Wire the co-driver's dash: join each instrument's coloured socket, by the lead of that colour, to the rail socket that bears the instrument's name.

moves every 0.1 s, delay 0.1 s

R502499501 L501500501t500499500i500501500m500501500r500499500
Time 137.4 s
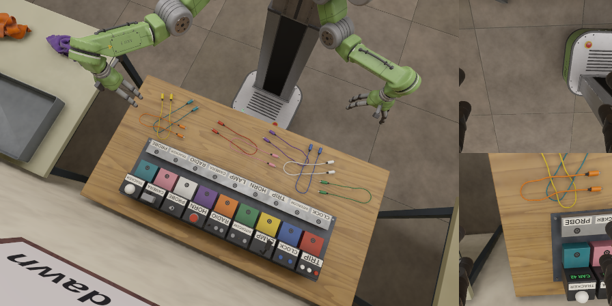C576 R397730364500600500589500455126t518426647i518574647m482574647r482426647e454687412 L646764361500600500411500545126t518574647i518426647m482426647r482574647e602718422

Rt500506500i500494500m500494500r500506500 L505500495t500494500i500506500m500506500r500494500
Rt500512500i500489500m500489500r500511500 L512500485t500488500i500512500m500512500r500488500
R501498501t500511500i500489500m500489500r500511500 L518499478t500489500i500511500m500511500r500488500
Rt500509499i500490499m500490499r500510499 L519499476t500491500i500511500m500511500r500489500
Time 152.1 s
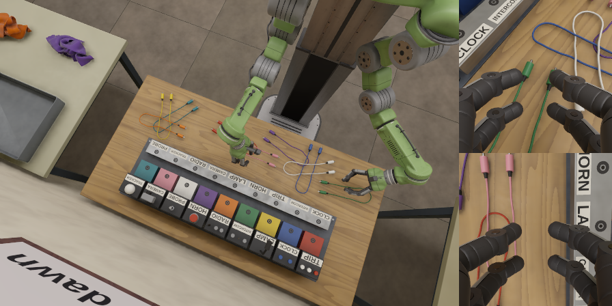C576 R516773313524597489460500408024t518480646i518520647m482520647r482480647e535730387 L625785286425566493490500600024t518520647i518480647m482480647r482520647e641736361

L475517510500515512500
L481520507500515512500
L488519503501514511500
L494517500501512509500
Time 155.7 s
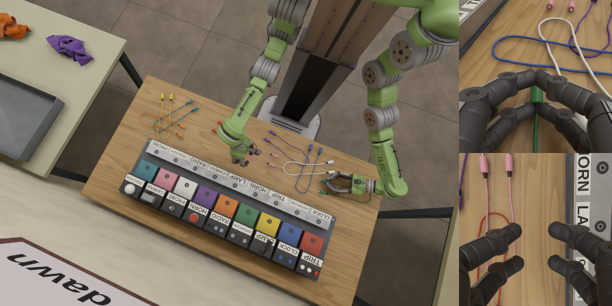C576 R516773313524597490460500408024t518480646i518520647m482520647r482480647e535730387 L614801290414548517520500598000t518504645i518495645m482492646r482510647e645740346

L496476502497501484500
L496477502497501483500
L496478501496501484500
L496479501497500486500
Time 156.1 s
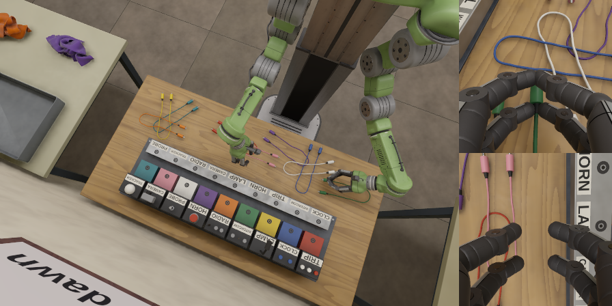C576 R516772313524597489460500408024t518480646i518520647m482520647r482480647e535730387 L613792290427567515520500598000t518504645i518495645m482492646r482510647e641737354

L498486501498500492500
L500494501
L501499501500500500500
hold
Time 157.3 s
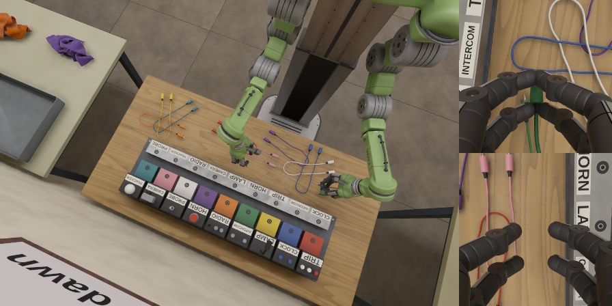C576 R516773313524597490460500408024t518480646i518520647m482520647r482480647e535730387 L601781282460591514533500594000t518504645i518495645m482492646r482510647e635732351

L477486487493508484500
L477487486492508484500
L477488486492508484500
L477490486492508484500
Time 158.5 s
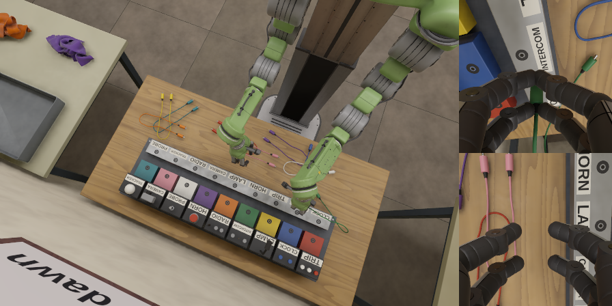C576 R516773313524597489460500408024t518480646i518520647m482520647r482480647e535730387 L574776262526595480563499578000t518504645i518495645m482492646r482510647e608725334

L492524496490507490500
L497522499494504495500
L500517499
L501509500
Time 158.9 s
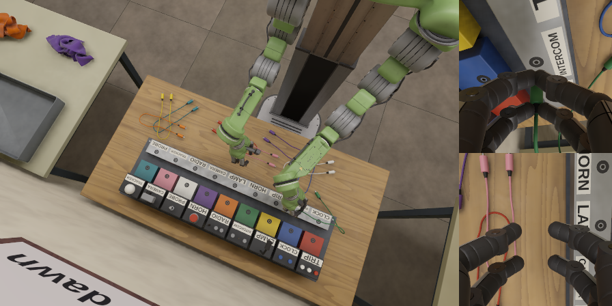C576 R516773313524597489460500408024t518480646i518520647m482520647r482480647e535730387 L570785260534588468569499573000t518504645i518495645m482492646r482510647e603728335

hold
L501500501
hold
hold
L502506500
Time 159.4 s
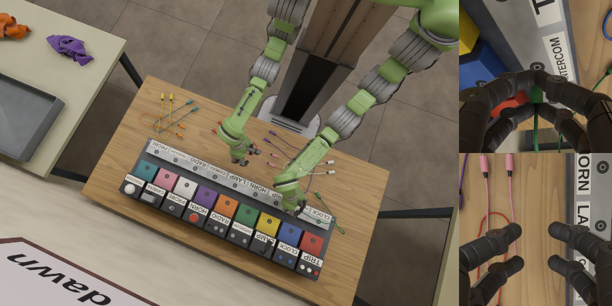C576 R516773313524597489460500408024t518480646i518520647m482520647r482480647e535730387 L570787260534589468569500573000t518504645i518495645m482492646r482510647e603729335

L504512499
L504513499
L502509500499500500500
L500508501
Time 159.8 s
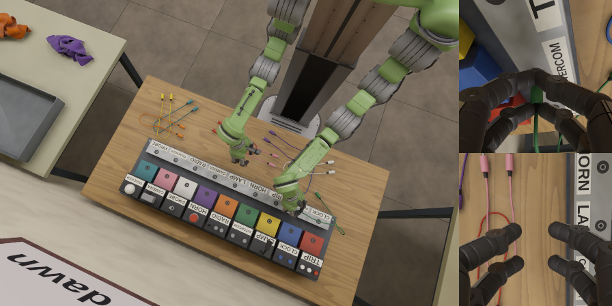C576 R516773313524597489460500408024t518480646i518520647m482520647r482480647e535730387 L571791259534589468569500573000t518504645i518495645m482492646r482510647e603730335

L500509501
hold
L501503501
hold
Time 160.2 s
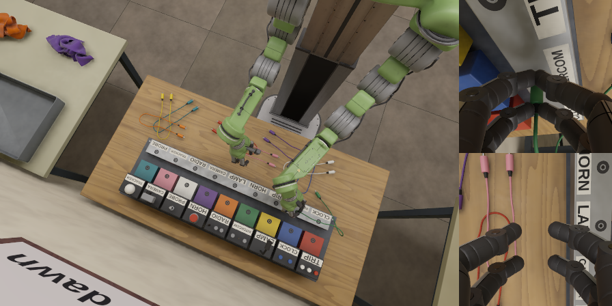C576 R516772313524597489460500408024t518480646i518520647m482520647r482480647e535730387 L571793259534588468569500573000t518504645i518495645m482492646r482510647e603730335

hold
hold
L501505502
L501507502
L501510502
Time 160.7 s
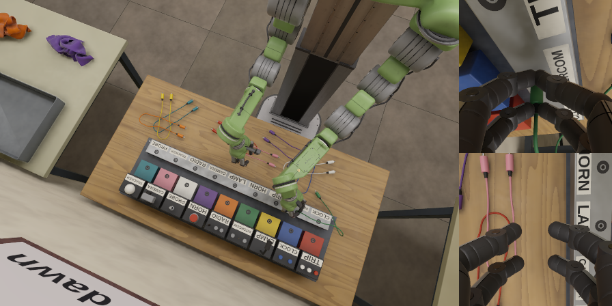C576 R516773313524597489460500408024t518480646i518520647m482520647r482480647e535730387 L571793259534588467569500573000t518504645i518495645m482492646r482510647e603730335

L501512501
L501512501
L501514502
L501515502
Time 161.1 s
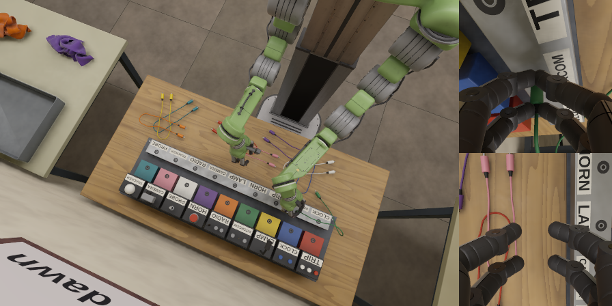C576 R516772314524597489460500408024t518480646i518520647m482520647r482480647e535730387 L571795259535588467568501573000t518504645i518495645m482493646r482511647e602730335

L501514502
L501509501
L501504502
L501502502
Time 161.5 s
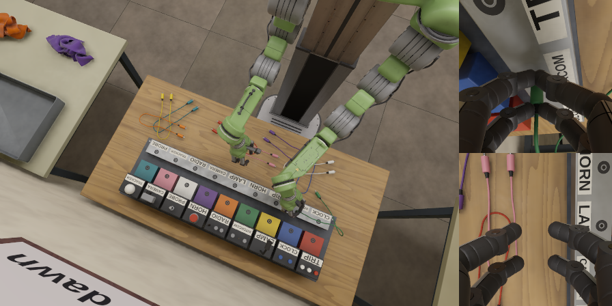C576 R516772314524597489460500408024t518480646i518520647m482520647r482480647e535730387 L571795259535587466568501573000t518504645i518495645m482493646r482511647e602730335

L501500501
hold
hold
hold
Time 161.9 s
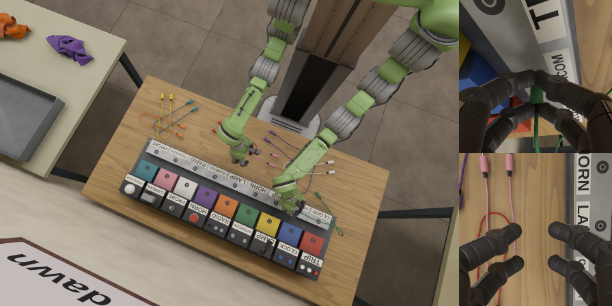C576 R516773313524597489460500408024t518480646i518520647m482520647r482480647e535730387 L571795259534588467569500573000t518504645i518495645m482493646r482510647e603730335

hold
R505498510500495501500 Lt500476485i500534476r500461474
R510497521501490502500 L499498502t500483490i500526484m500529482r500469482
R515496530501486502500 L495490507t500500498i500506496m500508495r500489494
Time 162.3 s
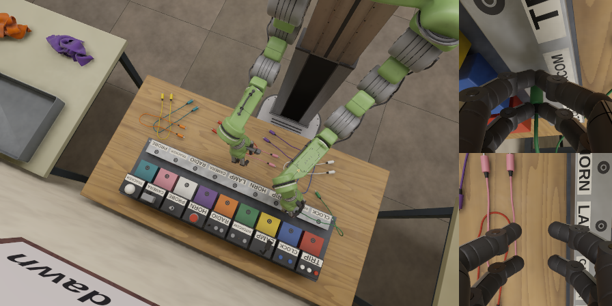C576 R516772314524597490462500407024t518480646i518520647m482520647r482480647e535730388 L571795259534588468569500573000t518504645i518495645m482493646r482510647e603730335

R517496534501485502500 L489479513t500514501i500488501m500490500r500508500
R517496536501484503500e514490527 L485469515t500515501i500485501m500487500r500511500e494497505
R516496535501483503500e514487527 L486468517501500500500e494498504
R514496531501483502500e507492514 L492468517504502504500i500493501r500507501e500496503
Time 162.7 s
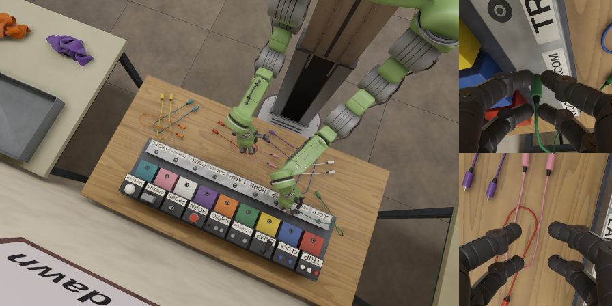C576 R523771327521598495482499402024t518480646i518520647m482520647r482480647e541728398 L567788263534588468569500573012t518515646i518487645m482487646r482513646e602730337

R512497526501484502500e504501508 L500470516509503508500e510496503
R511498521500486503500 L516477514512504511500
R510499517500488503500 L530486513514505512500
R506499510500492501500 L538494512514505513500
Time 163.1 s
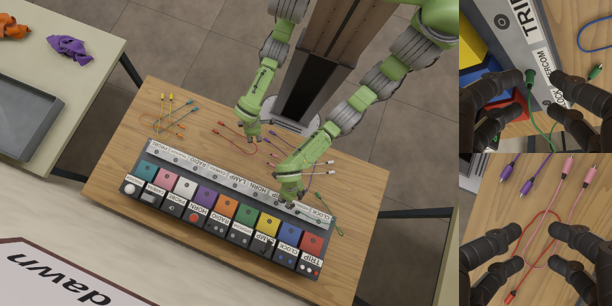C576 R527769338518598500504499400024t518480646i518520647m482520647r482480647e545728407 L566776270524594475572500570024t518520646i518480646m482480646r482520647e606729339

R503499504 L539499511514505513500
L538505510515505512500
L536511509516506512500
L533517507516506512500
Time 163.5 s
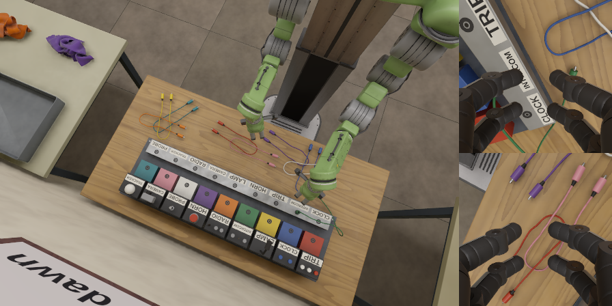C576 R529769341517598501512499401024t518480646i518520647m482520647r482480647e546728409 L581775275505600493577501564024t518520646i518480646m482480646r482520647e619731342

L529522506515505511500
L526526505515505510500
L523528505515505510500
L519528503516506511500
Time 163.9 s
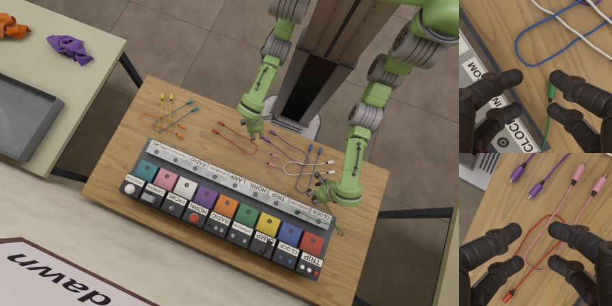C576 R529769341518598502511500401024t518480646i518520647m482520647r482480647e546728409 L593784278489598516582500558024t518520646i518480646m482480646r482520647e626732340

L516527502516506510500
L512523501514505509500
L509518501511504507500
L505509501506502504500
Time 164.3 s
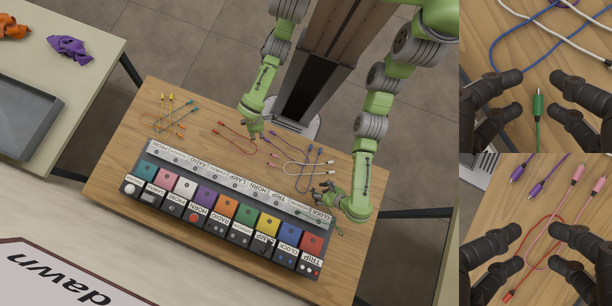C576 R529769341517598502511500401024t518480646i518520647m482520647r482480647e546728409 L599795279477589538586500551024t518520646i518480646m482479646r482520647e629731330

L502502501
hold
hold
hold
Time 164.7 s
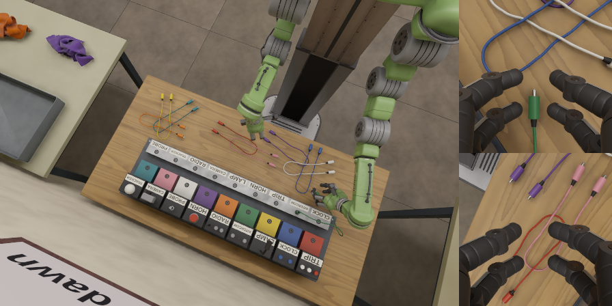C576 R529769341517598502511500401024t518480646i518520647m482520647r482480647e546728409 L601797279475586544587500549024t518520646i518480646m482479646r482520647e629730327

hold
hold
R501500500 L499499500
hold
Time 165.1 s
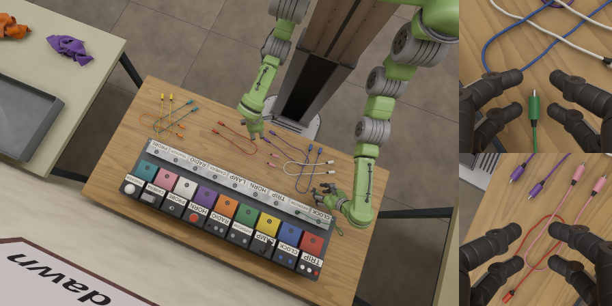C576 R529769341517598502511500401024t518480646i518520647m482520647r482480647e546728409 L600797279475586544587500549024t518520646i518480646m482479646r482520647e629730327

hold
hold
L500506502
R500500501 L500513502
L501516502
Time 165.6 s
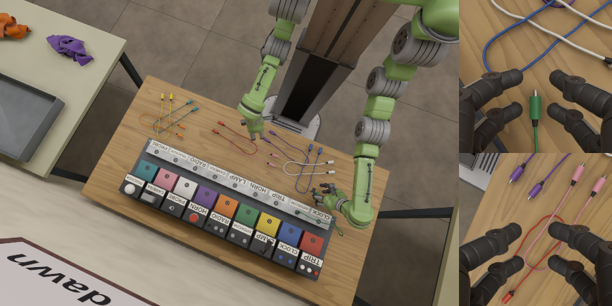C576 R529769341517598502511500401024t518480646i518520647m482520647r482480647e546728409 L600798279475586544587500549024t518520646i518480646m482479646r482520647e629730327

L500515501
L500512501
L500509502
L500505501
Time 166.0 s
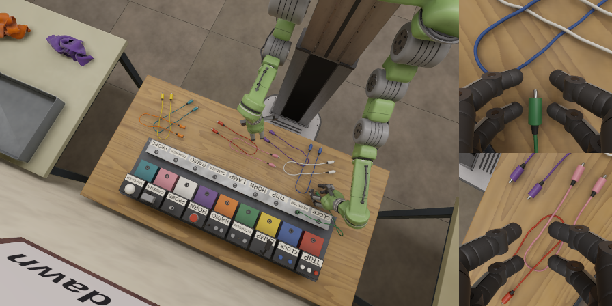C576 R529770340517598502511500401024t518480646i518520647m482520647r482480647e546728409 L600804279475586544587500549024t518520646i518480646m482479646r482520647e629732326

hold
L501502501t500495500i500504500m500504500r500496500
hold
Lt500495500i500505500m500504500
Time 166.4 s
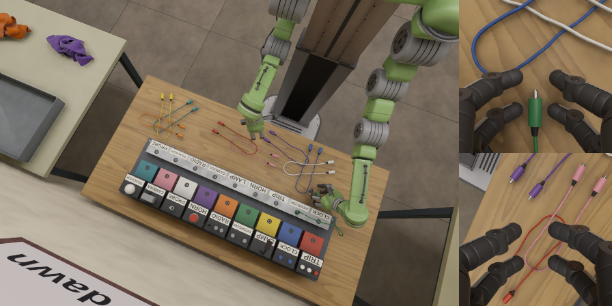C576 R529769341517598501511499401024t518480646i518520647m482520647r482480647e546728409 L600805279475587543587500549022t518519646i518481646m482480646r482520646e629732325

Lt500496500i500505500m500504500r500496500
Lm500504500r500496500
Lm500504500r500495500
hold
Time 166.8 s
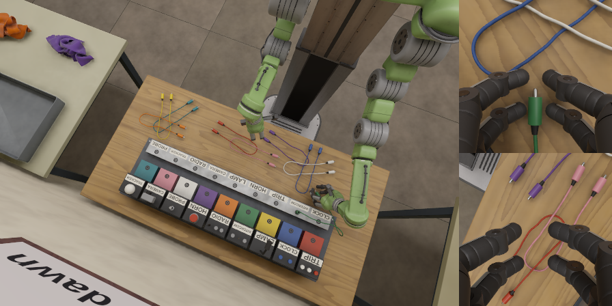C576 R529770341517598502511500401024t518480646i518520647m482520647r482480647e546728409 L600805279475587543587500549010t518513646i518487646m482484646r482518646e629732326

Lm500502500r500495500
L499501502500498500500m500501500r500499500
L499499502500496500500t500496499i500506498m500505498r500494498
L499497502501492501500t500492497i500511496m500510496r500489496
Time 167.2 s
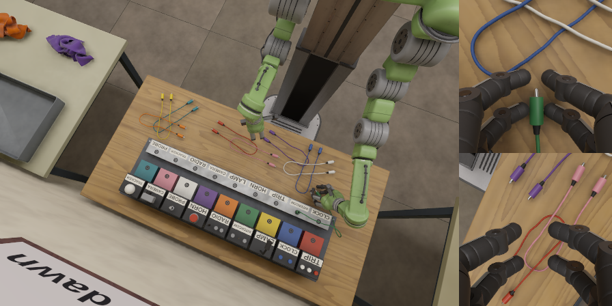C576 R529769341517598502511500401024t518480646i518520647m482520647r482480647e546728409 L600805279475587543586500550009t518513646i518488646m482487646r482517647e629732326

L500494501500487501500t500491496i500513495m500512495r500487495
L499493501500482500500t500504501i500495502m500499501r500497501
L498494503500480500500
L497496504500481500500r500497501
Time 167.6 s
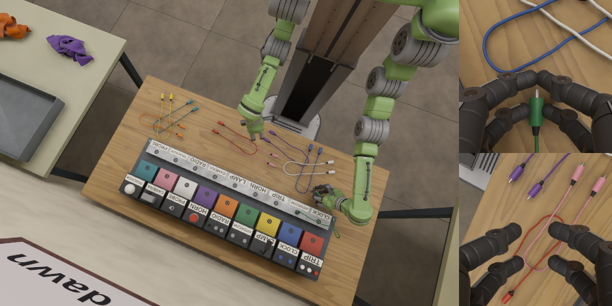C576 R529770340517598502511500401024t518480646i518520647m482520647r482480647e546728409 L600804279468587538576500564000t518508645i518494644m482488646r482514646e631734330

L497498504500481500500
L497499504500481500500r500497499
L496499504500480500500m500502500r500497499
L496500504500480500500
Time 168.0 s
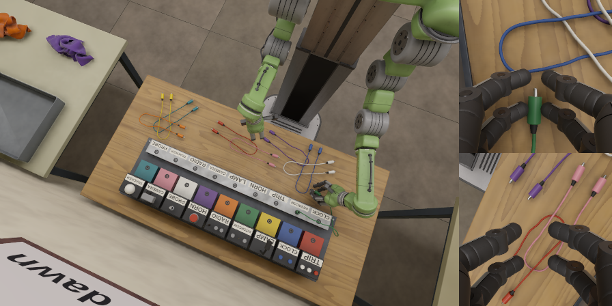C576 R529769341517598502511500401024t518480646i518520647m482520647r482480647e546728409 L598803280459587528556500583009t518513646i518488647m482486647r482513648e633736338

L497501504500481501500m500503499r500497499
L498503504500481501500m500504499
L499504502500481500500
L500505501500484500500m500505498
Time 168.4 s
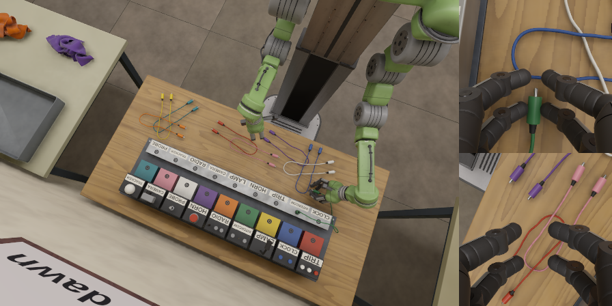C576 R529769341517598502511500401024t518480646i518520647m482520647r482480647e546728409 L596803281452586516531500595009t518513646i518488647m482485648r482513647e635739347

L500505500500489500500
L500504501t500505500i500494500m500499498r500503498
L500502501499498500500t500507500i500492500m500495498r500506498
Lm500494499r500507499
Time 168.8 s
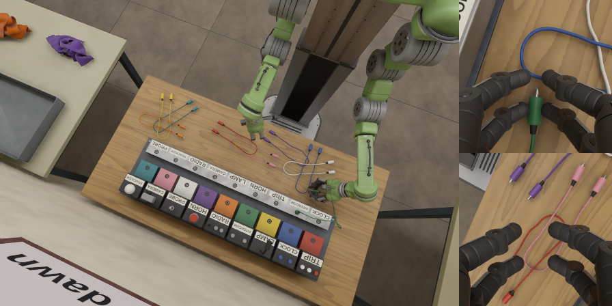C576 R529769341517598502511500401024t518480646i518520647m482520647r482480647e546728409 L596805280450586508514499599011t518514646i518487647m482486647r482514647e635740351

L500500501500500500500m500494500r500506500
L500500501m500495501r500505501
Lm500496501r500504501
L500498501m500496501
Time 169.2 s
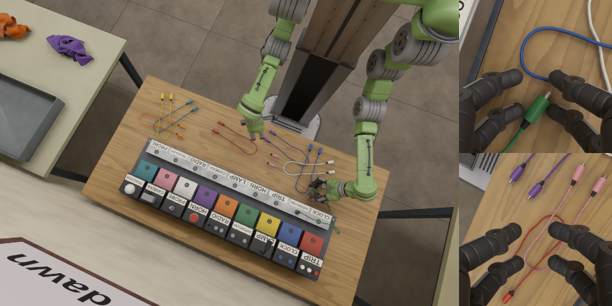C576 R529769341517598502511500401024t518480646i518520647m482520647r482480647e546728409 L596805281450587507514500599023t518519646i518480647m482481645r482520645e635740352

L500495501r500503501
L501492500500500503500m500498501r500501501
L503491500501500508500m500501501r500499501
L505492501502500512500r500498500
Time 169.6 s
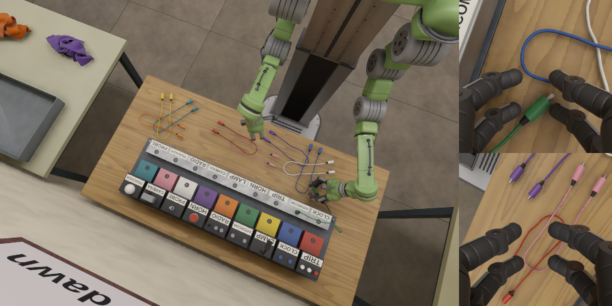C576 R529770341517598502511500401024t518480646i518520647m482520647r482480647e546728409 L596804280449586507514500599024t518520646i518480647m482478646r482522646e635740352

L506492500502500515500m500502500r500498500
L508493500502500517500
L509493499502500518500
L510494499503500517500
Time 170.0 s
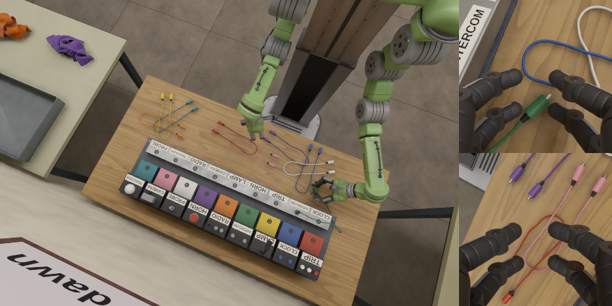C576 R529769341517598502511500401024t518480646i518520647m482520647r482480647e546728409 L598800280433574510514500599024t518520646i518480647m482479647r482521647e638739350

L510494499503500517500
L510495500502500516500
L509494500501500515500
L507495500501500510500e507501490
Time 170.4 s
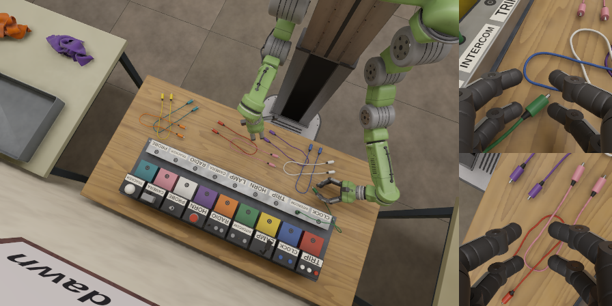C576 R529769341517598502511500401024t518480646i518520647m482520647r482480647e546728409 L602798280417555512514500599024t518520646i518480647m482479647r482520647e641739345

L503497500501500505500e503501495
L501499501
hold
hold
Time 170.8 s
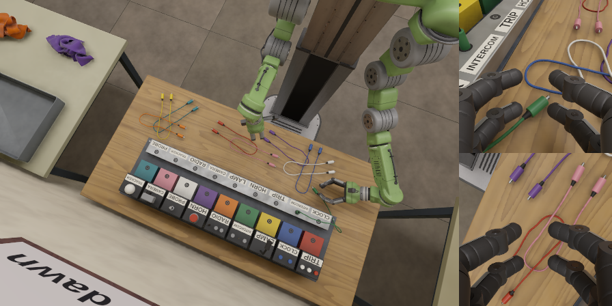C576 R529769341517598502511500401024t518480646i518520647m482520647r482480647e546728409 L604796279412547512514500599024t518520646i518480647m482480647r482520647e643739342

hold
R493500493500500502500 L498486501499500496500
R485500485500500503500e493496483 L498472501499500491500e497498507
R477499478500500504500e490494476 L497461501498500488500e493494516
R472500476499500504500 L496458502498500487500
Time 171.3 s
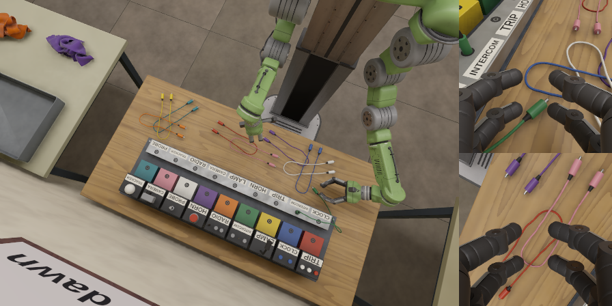C576 R526770337515599502512500401024t518480646i518520647m482520647r482480647e545728405 L603791279415552512514499599024t518520646i518480647m482480647r482520647e642738345

R466500479499500505500e488493476 L496460502498500486500e496494507
R462500486499500505500 L496465501499501487500
R462499495498500505500 L497471501499501488500
R465499503498500505500 L498478501499500490500
